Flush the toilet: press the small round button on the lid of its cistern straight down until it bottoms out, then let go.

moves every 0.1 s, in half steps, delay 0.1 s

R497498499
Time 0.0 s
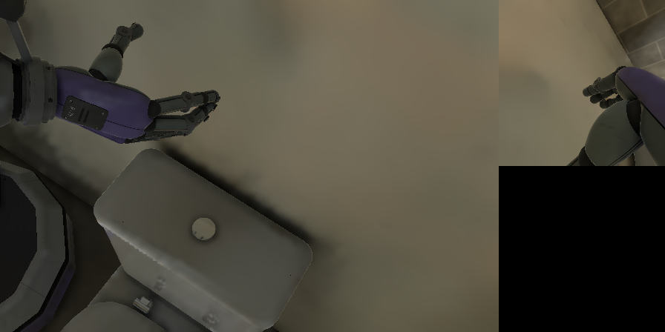C562 R493614333553531579577521440093t515490622i521603619m504605623r487605619l472601598e424610316

Rt507504501i500503499m500501500
Rt534523501i501509496m500510498r500504498
Rt556553489i503523487m500522492r498514493l497504497
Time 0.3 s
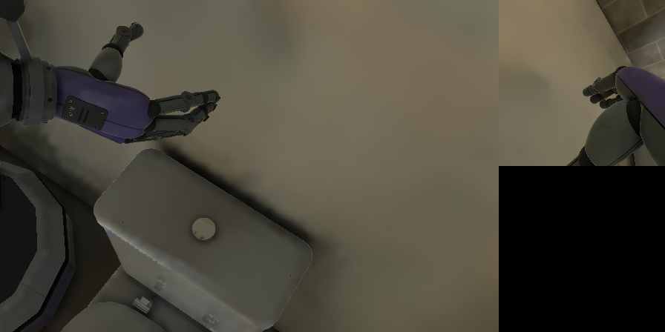C562 R493614334553531579577522440093t516491622i521604619m504605623r487605619l472601598e424610316

Rt553579469i505530479m500532485r497523486l494509493
Rt518589454i504527478m501531481r496529478l491515487
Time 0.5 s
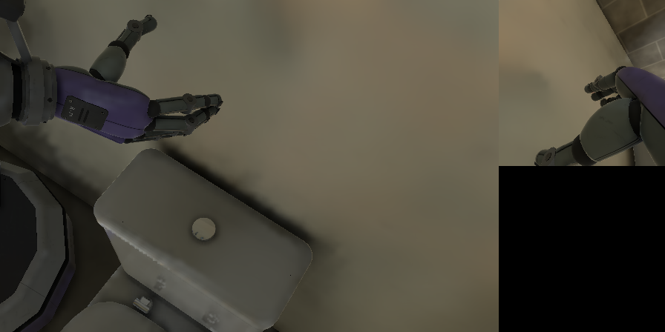C562 R493614334553531579577522440089t546509623i522613615m504614621r487610617l471602598e424610316

Rt487569459i503515485r497521483l491515485
Rt480536479i501503497m500510491l495506493
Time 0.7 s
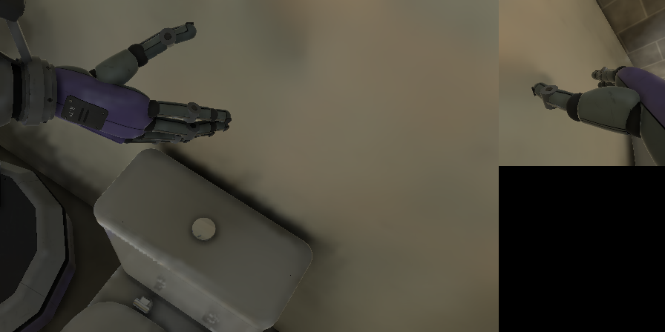C562 R493614334553531579577522440055t580565597i526633600m504636610r485627607l466610592e424610316

Rt488510496m500505495r499506494l498502498
Rt494497507i501491509m500481514r500495505l500498502
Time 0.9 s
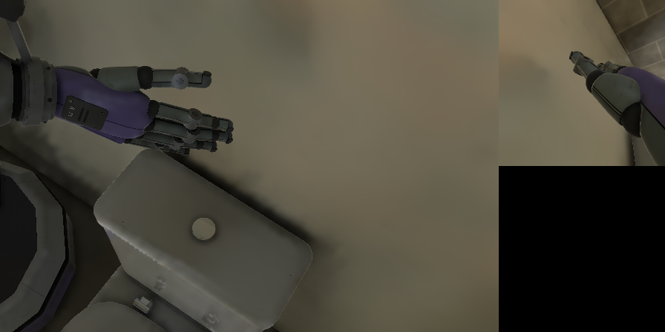C562 R493614334553531579577522440027t564599576i527638594m505645602r483638597l461618584e424610316

Rt490489514i502484513m500425520r502450523l502479515
Rt481483516i503483513m501391489r506403506l511439514
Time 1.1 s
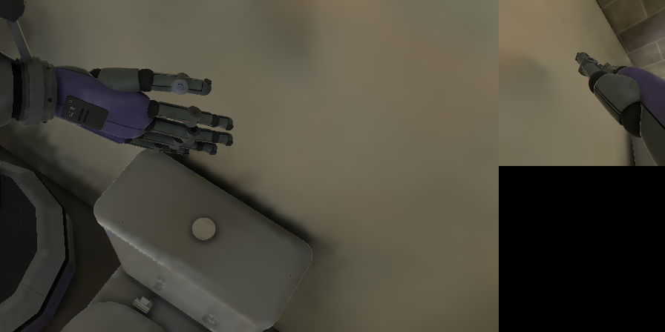C562 R493614334553531579577522440025t561599578i527635598m504644603r483639596l461617585e424610316

Rt477482512i502481512m501405459r508400473l517419491
Rt482489505m501451457r503433455l516433469
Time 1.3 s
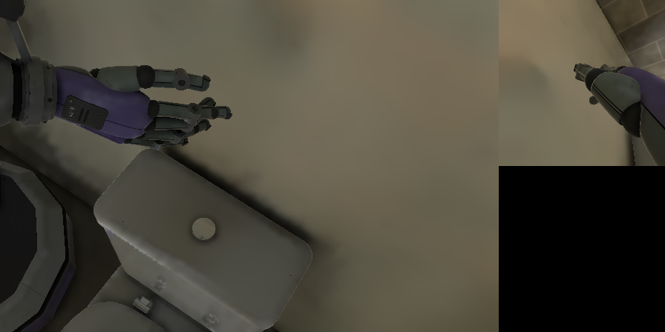C562 R493614334553531579577522440000t551591589i528624608m504579623r488594619l465596600e424610316

Rt490497499i500491505r500475464l512467468
Rt497497500m500497491r502495487l506492481
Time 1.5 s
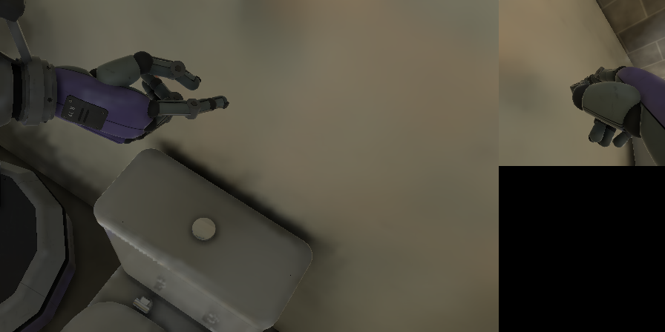C562 R493614334553531579577522440000t536581594i529614613m505532585r489533588l475538587e424610316

Rt499497501m500499493r501499496l503498491
R495506496501502502500m500499494r501499497l501499494
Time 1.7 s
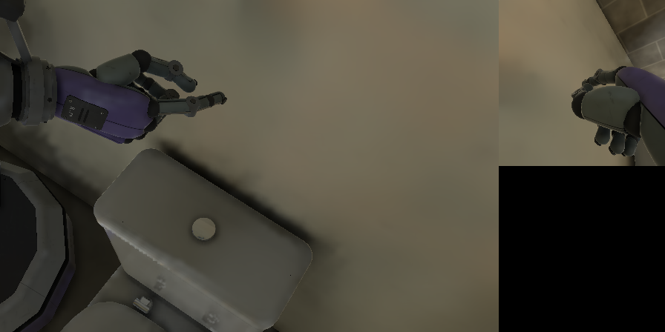C562 R493614334553531579577522440000t534581593i529611615m505530580r491527574l480530571e424610316

R490518490502508508500t500498501l501500497
R485534486502514515500t499499500r500499497l501500498
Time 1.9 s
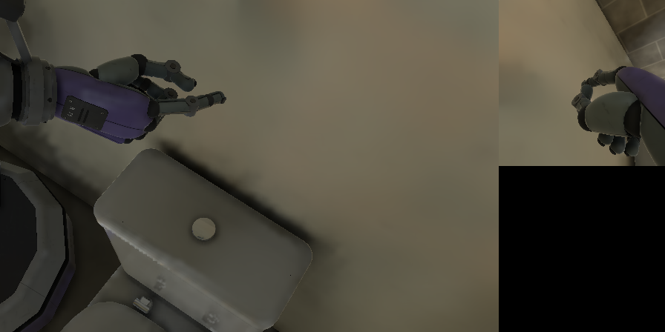C562 R493614333553531579577522440000t533579594i529610616m505529575r492527573l481529566e423610316

R482548485502518520500r500499496
R483560487503522521500
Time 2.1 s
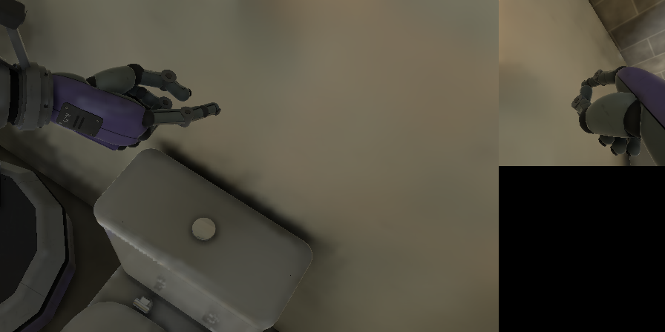C562 R492618332555533577573526437000t533578594i529610616m505529574r492526571l481529565e422611316

R487568489506524522500
R492574493507526524500
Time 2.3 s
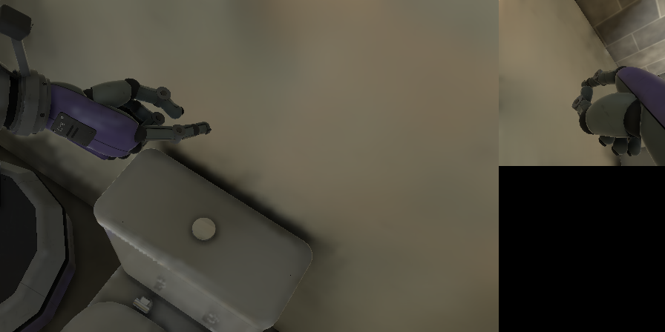C562 R490624330558537573566532432000t532578594i529610616m505529574r492526570l482529564e421614318

R495574496505526525500
R498576501505526525500
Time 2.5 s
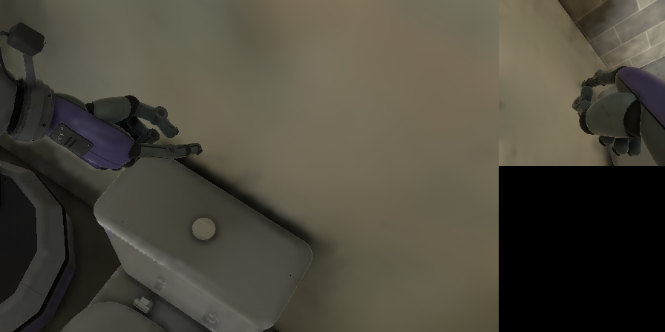C562 R490632329561539569557539427000t532578594i529610616m505529574r492526569l481529564e420618320

R501578502507528524500
R503576505508528523500
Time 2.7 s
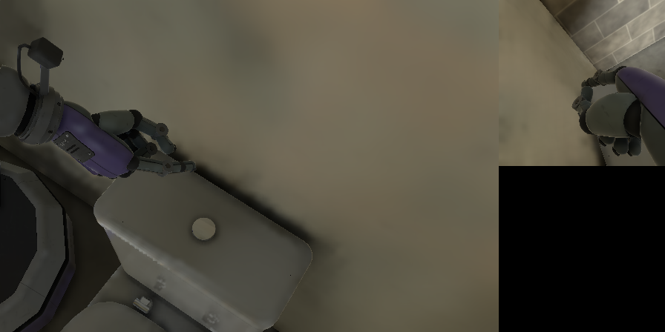C562 R490640329563544564546545423000t532578594i529610616m505529574r492526569l481529563e421621323

R506578506508528523500
R508578507508528523500
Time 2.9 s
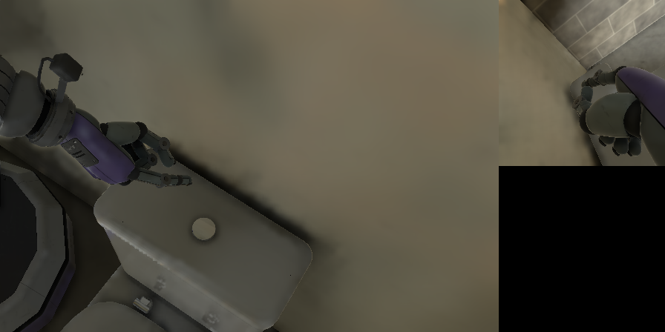C562 R490648330566547559535550421000t532578594i529610616m505529574r492526569l481529563e423625326

R511578507508528523500
R512578505508528523500
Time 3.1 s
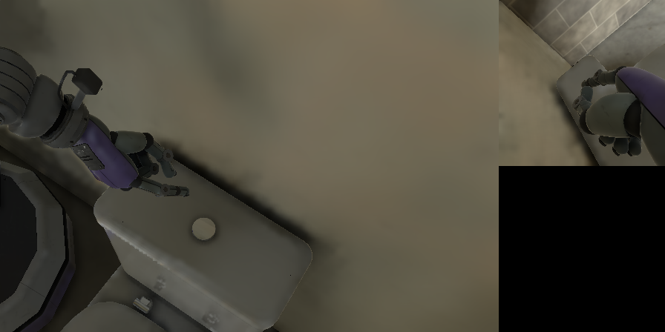C562 R491656330568550554523555420000t532578594i529610616m505529574r492526569l481529563e426629329

R512580505509528520500
R511578503509528520500
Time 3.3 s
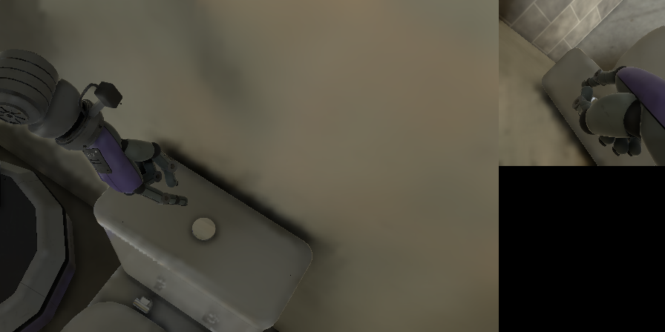C562 R493665331569554549511559420000t532578594i529610616m505529574r492526569l481529563e429633332

R510572501508528518500
R509560500509524516500
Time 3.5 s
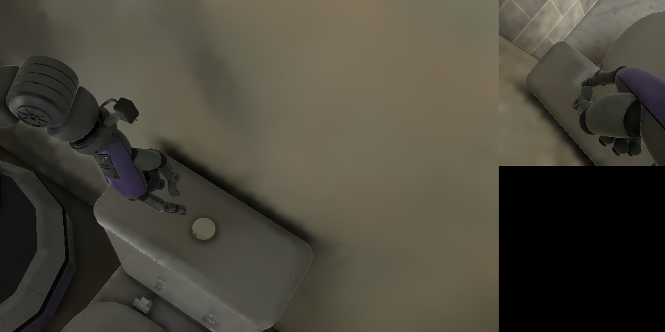C562 R494673331570557544499562421000t532578594i529610616m505529574r492526569l481529563e433638334

R506546499507518512500
R502530496505510509500
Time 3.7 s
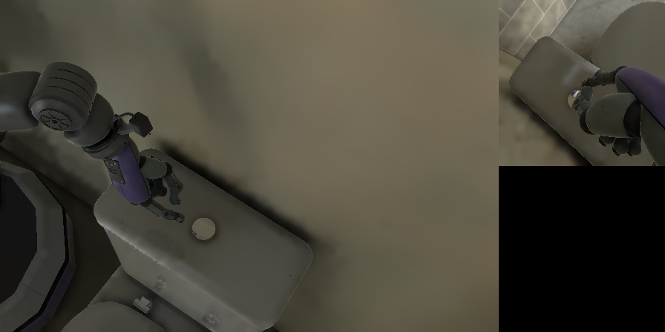C562 R495680331570560539488564424000t532578594i529610616m505529574r492526569l481529563e436641336

hold
hold
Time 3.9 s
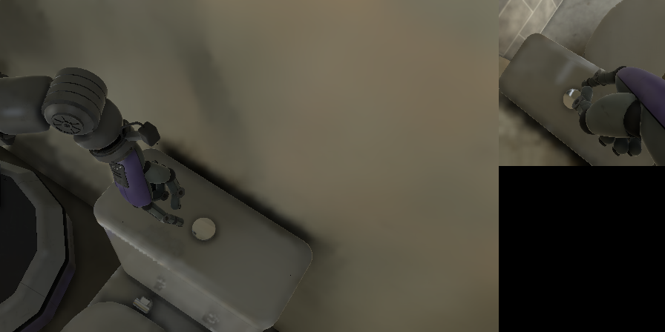C562 R496684331570561537483565426000t532578594i529610616m505529574r492526569l481529563e439643336

hold
hold
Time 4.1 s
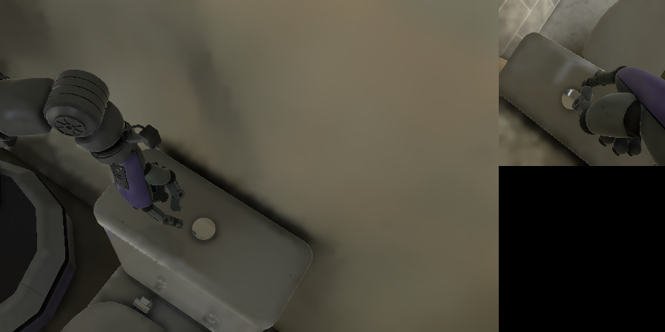C562 R496684330569562537482565426000t532578594i529610616m505529574r492526569l481529563e439644336

hold
hold
R497496499
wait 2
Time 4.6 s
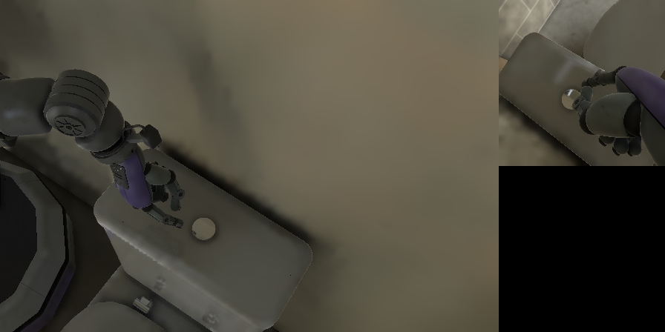C562 R496684330569562537482565426000t532578594i529610616m505529574r492526569l481529563e439643336

hold
R512510505
R533526514
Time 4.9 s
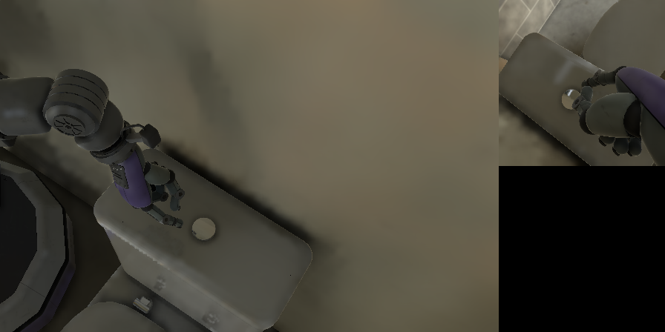C562 R495684330569562537482565426000t532578594i529610616m505529574r492526569l481529563e439643336

R544542517
R538546515
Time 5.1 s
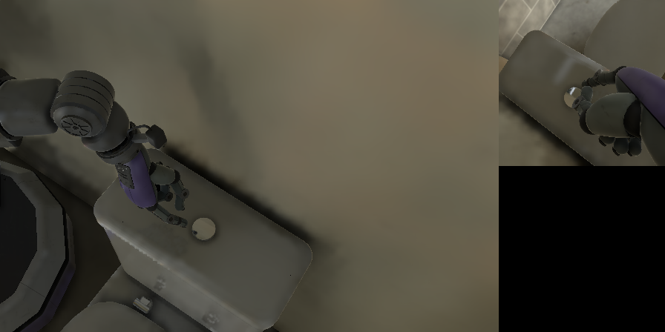C562 R499686332569562537482565426000t532578594i529610616m505529574r492526569l481529563e442645337

R524546510
R512540505
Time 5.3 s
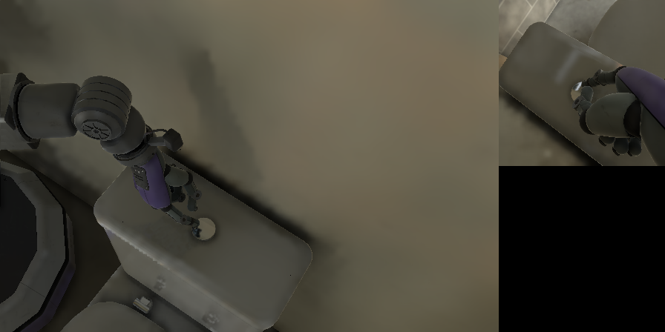C562 R503691333569562537482565426000t532578594i529610616m505529574r492526569l481529563e446649338

R503530501
R500520500
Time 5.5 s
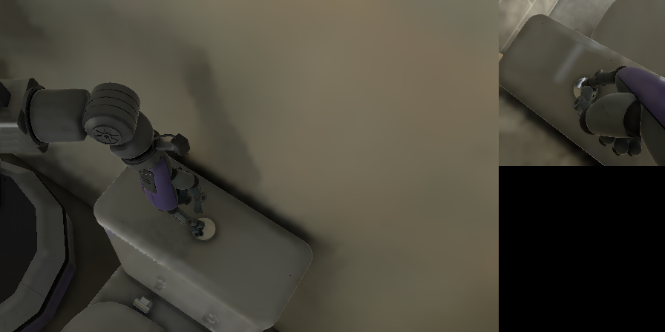C562 R505696334569562537482565426000t532578594i529610616m505529574r492526569l481529563e447653339

R497514499
R497512499
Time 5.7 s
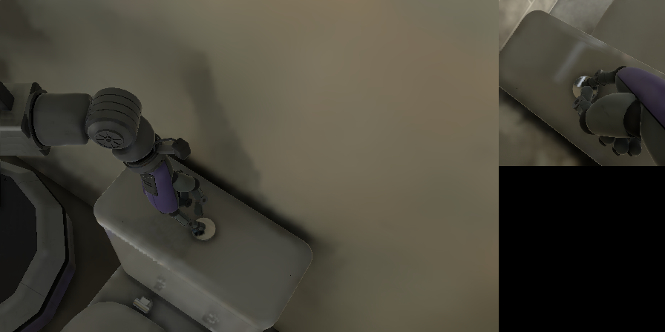C562 R505698334569562537482565426000t532578594i529610616m505529574r492526569l481529563e447655339

R499512498
R499514498
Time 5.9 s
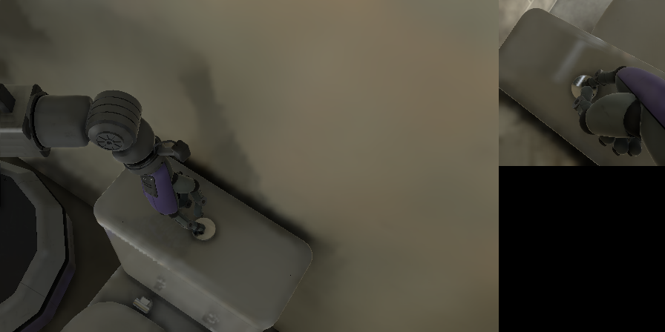C562 R505699334569562537482565426000t532578594i529610616m505529574r492526569l481529563e447656339

R500514500i499501500
R500514500
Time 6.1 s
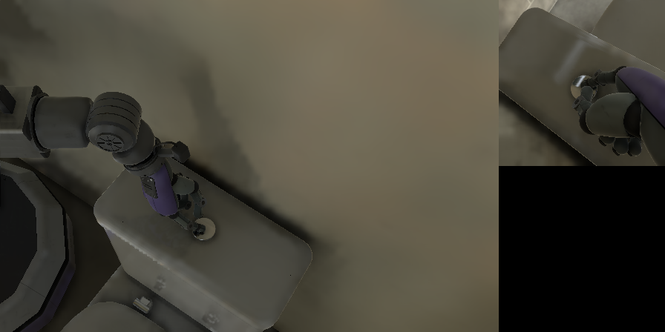C562 R505700334569562537482564425000t532578594i530608616m505529574r492526569l481529563e447657339

Ri497504499
R500510500
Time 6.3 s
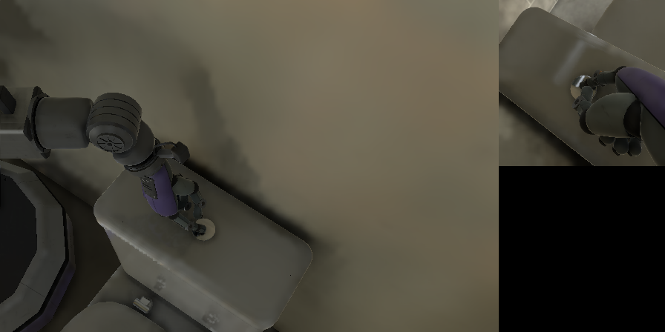C562 R504701334570562536482564425000t532578594i531607617m505529574r492526569l481529563e447658339

R501512502i497504498
Ri496507497
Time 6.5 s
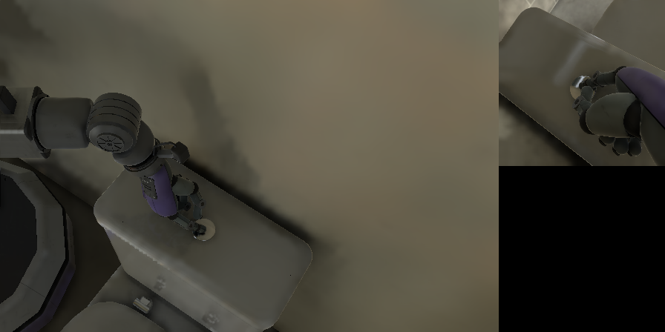C562 R504702334570562536482563425000t532578594i531607617m505529574r492526569l481529563e447658339

R502510499504500500500
hold
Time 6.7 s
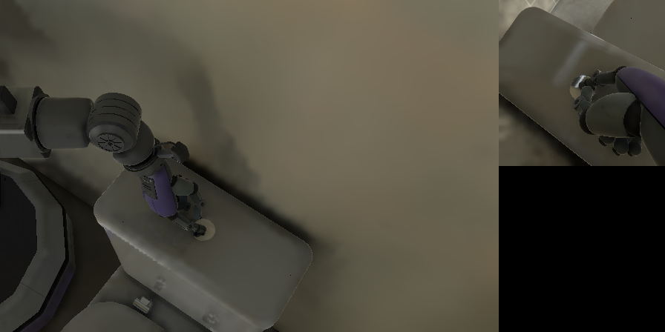C562 R504702334570563535482563424000t532578594i532606617m505529574r492526569l481529563e447658340

hold
Ri495508497
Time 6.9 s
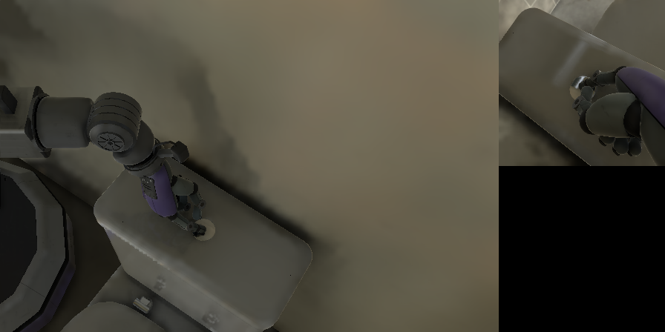C562 R504702334570563535482562424000t532578594i532606617m505529574r492526569l481529563e447659340

Ri494508496
R503512501
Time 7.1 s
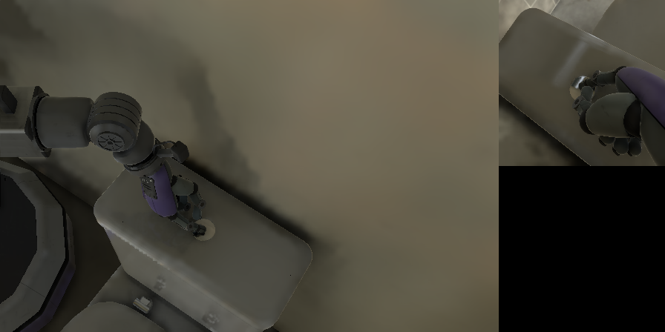C562 R504702334570563535482562424000t532578594i532606617m505529574r492526569l481529563e447659340

Ri493509496
R501514502
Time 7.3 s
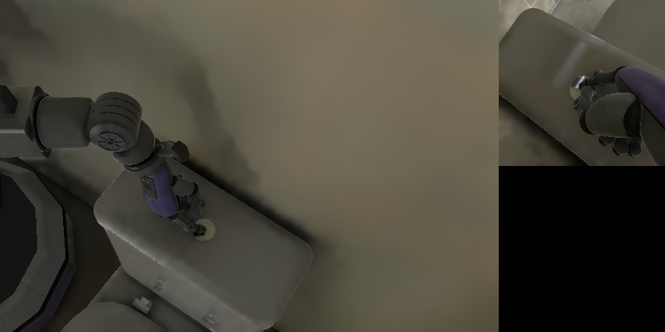C562 R504702334570563534482562424000t532578594i532606617m505529574r492526569l481529563e447659340

hold
Ri492510496
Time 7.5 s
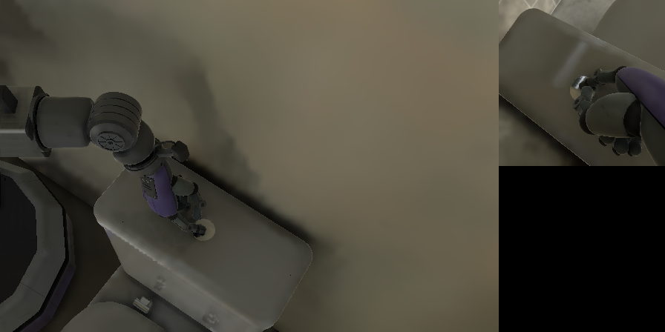C562 R504702334570563534482562424000t532578594i532606617m505529574r492526569l481529563e447659340

R503516501
Ri491511496
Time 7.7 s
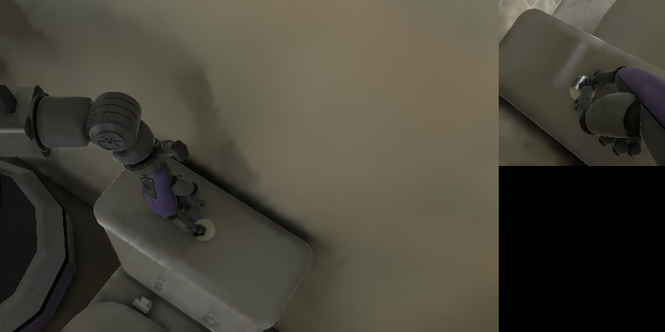C562 R504702334570563534482562423000t532578594i532606617m505529574r492526569l481529563e447659340

Ri491512495
Ri490513495
